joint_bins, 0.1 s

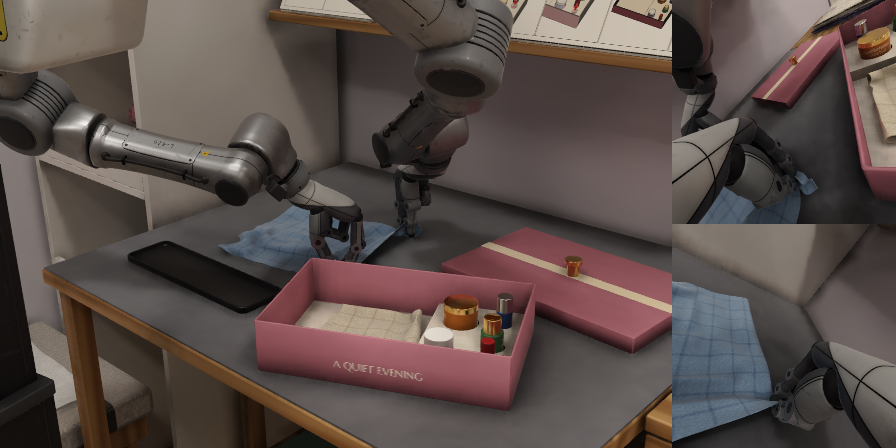R joints 49 30 -84 65 54 -20 16, 694 -117 17, 1 0 -100, 71 71 1, 0, tips 17 43 135, 26 54 136, 8 53 136, -11 46 60. L joints 26 12 -72 84 3 -51 44, 495 -100 16, 0 -1 -100, -76 65 0, 0, tips 18 -45 133, 26 -59 135, 6 -58 134, -11 -46 60. Torso joints 924. Base. Camera -557 -818 595, 77 52 -37, 55 -83 -3

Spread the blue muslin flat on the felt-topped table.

128 128 128 128 128 128 128 0 128 128 128 128 128 128 128 128 128 128 128 128 128 128 128 128 128 128 128 0 128 128 128 128 128 128 128 128 128 128 128 128 128 128 128 128
